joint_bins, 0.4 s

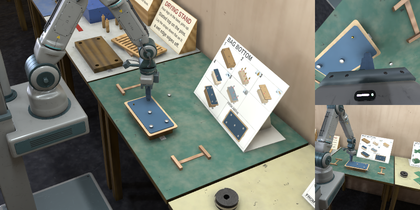R joints 6 26 -8 126 8 28 14, 448 -88 68, 1 0 -100, 56 83 0, 0. Torso joints 508. Base. Camera -189 -1349 1090, 38 70 -60, 88 -48 0

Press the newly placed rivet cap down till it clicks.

116 127 124 105 124 152 141 79 128 128 128 128
